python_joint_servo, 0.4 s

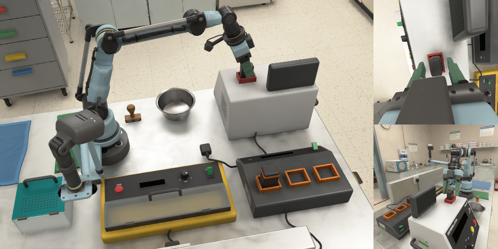R joints -5 21 88 -2 70 5, 509 40 250, 34 0 -94, 1 -100 0, 57. Camera 187 -944 1046, 8 69 -72, 99 -16 -5
arm.servo_j([-0.088, 0.361, 1.542, -0.028, 1.225, 0.081])
arm.gripper.move(0.057)

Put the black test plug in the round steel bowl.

arm.servo_j([-0.088, 0.367, 1.548, -0.029, 1.226, 0.082])
arm.gripper.move(0.000)
